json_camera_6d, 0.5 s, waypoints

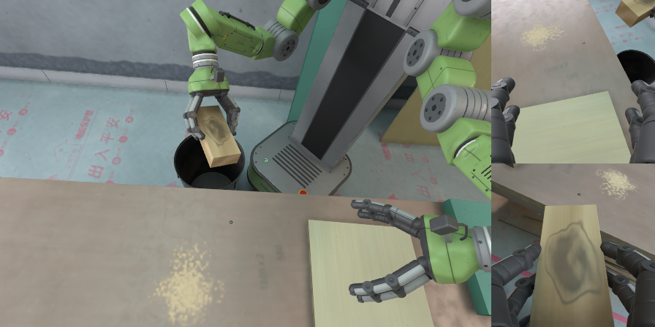R -78 -77 643, 10 98 17, -88 17 -44, 63, tips 18 -42 146, 18 38 146, -18 38 146, -18 -42 146. L 199 144 448, -78 18 60, 25 -78 57, 126, tips 18 74 147, 18 -74 147, -18 -74 147, -18 74 147. Camera 1404, 9 -50 -86
{"right": {"position": [-0.078, -0.077, 0.643], "rotation": [0.459, 0.108, -0.882, -0.882, 0.170, -0.439], "gripper": 0.063, "thumb": [0.018, -0.042, 0.146], "index": [0.018, 0.038, 0.146], "middle": [-0.018, 0.038, 0.146], "ring": [-0.018, -0.042, 0.146]}, "left": {"position": [0.199, 0.144, 0.448], "rotation": [-0.569, -0.594, -0.569, 0.251, -0.784, 0.567], "gripper": 0.126, "thumb": [0.018, 0.074, 0.147], "index": [0.018, -0.074, 0.147], "middle": [-0.018, -0.074, 0.147], "ring": [-0.018, 0.074, 0.147]}}

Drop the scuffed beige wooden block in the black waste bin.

{"right": {"position": [-0.122, -0.105, 0.830], "rotation": [0.293, 0.200, -0.935, -0.956, 0.073, -0.284], "gripper": 0.049, "thumb": [0.018, -0.015, 0.141], "index": [0.018, -0.001, 0.134], "middle": [-0.018, 0.001, 0.134], "ring": [-0.018, -0.002, 0.135]}, "left": {"position": [0.199, 0.144, 0.448], "rotation": [-0.569, -0.594, -0.568, 0.250, -0.784, 0.569], "gripper": 0.126, "thumb": [0.018, 0.074, 0.147], "index": [0.018, -0.074, 0.147], "middle": [-0.018, -0.074, 0.147], "ring": [-0.018, 0.074, 0.147]}}
